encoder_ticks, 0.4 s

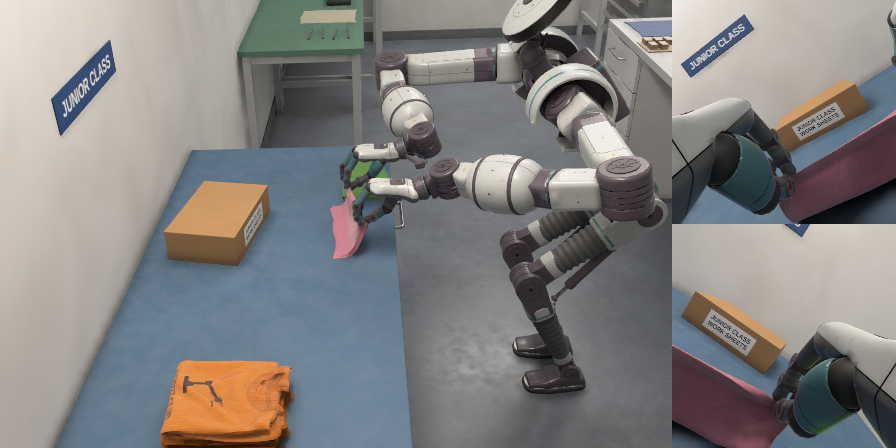R joints 122 11 -98 115 15 -101 102, 713 188 885, 54 0 -84, 84 0 54, 0, tips 21 52 151, 30 68 154, 6 67 153. L joints 78 94 -56 133 11 -39 83, 677 417 898, 54 0 -84, -84 1 -54, 0, tips 23 -51 151, 31 -68 154, 6 -64 152. Torso joints 295. Base. Camera 682 2127 1892, 4 -86 -51, -100 -2 -4
3434,2171,929,3353,2222,896,3205,0,21,52,151,30,68,154,6,67,153,2934,3118,1415,3557,2179,1600,2993,0,23,-51,151,31,-68,154,6,-64,152,295,0,0,2048

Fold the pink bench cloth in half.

3423,2160,891,3371,2169,865,3233,0,25,72,143,29,54,148,6,63,150,2917,3141,1354,3577,2000,1604,3140,0,24,-70,144,29,-53,148,6,-61,151,295,0,0,2048
